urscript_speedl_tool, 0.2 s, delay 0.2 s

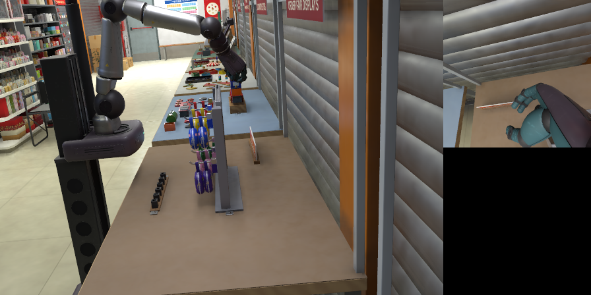R 24 253 1722, -16 69 71, 82 50 -29, 32, tips 15 24 124, 24 71 125, 6 70 125, -10 40 66, -21 39 60. Base. Camera 617, -3 30 95, 100 9 0

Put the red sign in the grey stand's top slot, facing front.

speedl(in_tool([0.051, 0.103, 0.245, -0.45, -0.82, -0.52]), a=5)
rq_move(171)
set_thumb([0.000, 0.000, 0.000])
set_index([0.000, 0.000, 0.000])
set_middle([0.000, 0.000, 0.000])
set_ring([0.000, 0.000, 0.000])
set_little([0.000, 0.000, 0.000])
set_base([0.000, 0.000, 0.00])
